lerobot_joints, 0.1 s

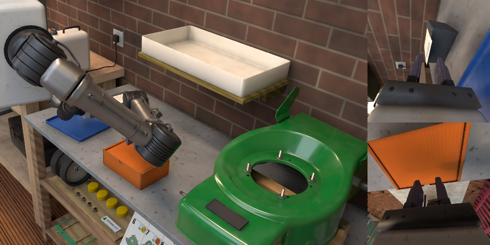R joints 48 29 -83 109 51 -88 64, 388 -77 142, 1 0 -100, 25 -97 0, 30. L joints 22 53 -82 91 -63 -68 43, 446 368 81, 98 17 -11, -11 -2 -99, 30. Torso joints 513. Base. Camera -203 -1199 960, 51 71 -49, 83 -55 8
{"right_j1.pos": 48.1, "right_j2.pos": 29.2, "right_j3.pos": -83.2, "right_j4.pos": 109.2, "right_j5.pos": 50.5, "right_j6.pos": -88.3, "right_j7.pos": 63.7, "right_grip.pos": 32, "left_j1.pos": 21.6, "left_j2.pos": 52.7, "left_j3.pos": -82.5, "left_j4.pos": 91.0, "left_j5.pos": -62.9, "left_j6.pos": -68.4, "left_j7.pos": 43.3, "left_grip.pos": 32, "t1.pos": 512.6, "forward.pos": 0.0, "left.pos": 0.0, "turn_left.pos": 0.0}

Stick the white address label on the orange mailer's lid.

{"right_j1.pos": 50.7, "right_j2.pos": 30.1, "right_j3.pos": -81.5, "right_j4.pos": 109.2, "right_j5.pos": 53.9, "right_j6.pos": -89.6, "right_j7.pos": 62.0, "right_grip.pos": 32, "left_j1.pos": 21.6, "left_j2.pos": 52.8, "left_j3.pos": -82.5, "left_j4.pos": 90.9, "left_j5.pos": -63.2, "left_j6.pos": -68.3, "left_j7.pos": 43.7, "left_grip.pos": 32, "t1.pos": 512.4, "forward.pos": -0.1, "left.pos": -0.1, "turn_left.pos": 0.0}
